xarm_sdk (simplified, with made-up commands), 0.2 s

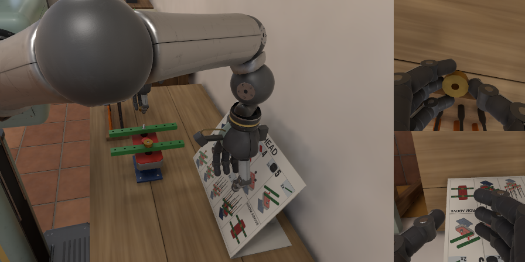R 505 -356 288, -1 1 -100, 0 100 1, 34, tips 0 -26 145, 23 25 147, 0 26 147, -23 25 147. L 398 283 89, 0 0 -100, 11 -99 0, 25, tips 0 18 144, 23 -12 144, 0 -24 148, -23 -12 144. Base. Camera 259 -762 746, 28 76 -59, 95 -30 8
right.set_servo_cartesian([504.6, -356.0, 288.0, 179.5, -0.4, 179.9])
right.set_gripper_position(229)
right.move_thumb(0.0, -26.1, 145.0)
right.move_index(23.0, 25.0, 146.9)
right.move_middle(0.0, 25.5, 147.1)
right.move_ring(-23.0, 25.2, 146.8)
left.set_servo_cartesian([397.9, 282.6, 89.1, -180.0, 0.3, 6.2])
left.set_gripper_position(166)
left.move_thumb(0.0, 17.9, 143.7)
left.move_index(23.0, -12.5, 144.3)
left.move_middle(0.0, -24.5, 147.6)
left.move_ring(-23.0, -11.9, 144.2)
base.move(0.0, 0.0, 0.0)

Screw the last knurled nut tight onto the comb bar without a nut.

right.set_servo_cartesian([504.6, -355.9, 288.0, 179.6, -0.3, 179.9])
right.set_gripper_position(230)
right.move_thumb(0.0, -26.5, 145.1)
right.move_index(23.0, 25.8, 146.9)
right.move_middle(0.0, 25.7, 147.0)
right.move_ring(-23.0, 24.5, 146.7)
left.set_servo_cartesian([408.0, 267.8, 115.4, -179.4, 0.2, 28.7])
left.set_gripper_position(65)
left.move_thumb(0.0, 7.8, 140.6)
left.move_index(23.0, -12.3, 144.3)
left.move_middle(0.0, -7.5, 142.6)
left.move_ring(-23.0, -9.9, 144.2)
base.move(-0.1, -0.1, 0.0)
